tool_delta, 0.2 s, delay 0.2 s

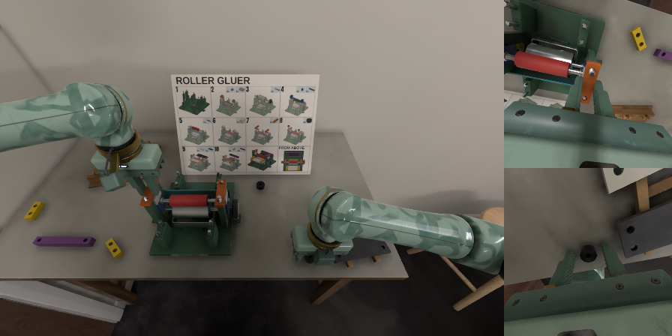R 141 520 174, 0 100 -1, 100 0 0, 46. L -236 393 280, 0 100 0, -100 0 -1, 19. Base. Head 0 49. Camera 535, 0 75 66, 100 0 0

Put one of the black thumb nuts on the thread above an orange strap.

R500500501500500500454 L500500506500500500481 B500500500
